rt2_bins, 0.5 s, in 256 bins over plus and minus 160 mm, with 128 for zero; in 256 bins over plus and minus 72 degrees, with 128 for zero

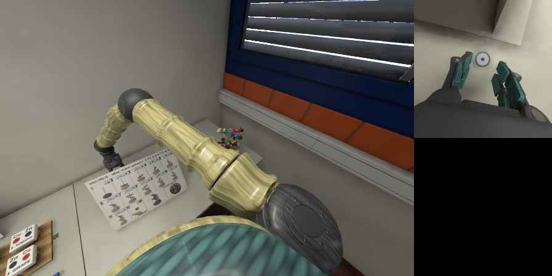R 827 30 65, -33 7 -94, 21 98 0, 53. Base. Head -42 43. Camera 112 -55 839, 54 -49 -68, -67 -74 0

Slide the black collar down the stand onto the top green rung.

0 106 133 113 128 128 111 135 128 128 128 128 128
